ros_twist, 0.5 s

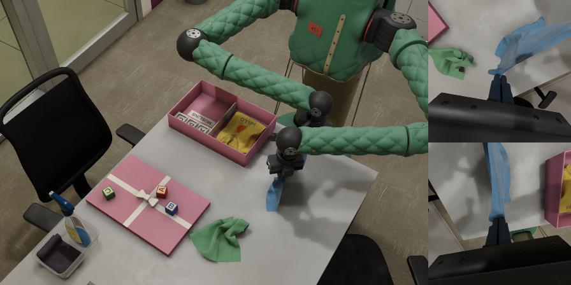R 585 176 958, 0 0 -100, 0 -100 0, 2. L 800 175 984, 1 0 -100, -71 71 0, 2. Base. Camera 1670 474 2324, -51 -34 -79, -56 83 1

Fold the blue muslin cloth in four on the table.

right_twist: {linear: {x: 0.000, y: 0.060, z: -0.047}, angular: {x: 0.00, y: 0.00, z: 0.00}}
right_gripper: {position: 0.000}
left_twist: {linear: {x: 0.001, y: 0.061, z: -0.045}, angular: {x: 0.00, y: 0.00, z: 0.00}}
left_gripper: {position: 0.000}
cmd_vel: {linear: {x: 0.000, y: 0.000}, angular: {z: 0.000}}
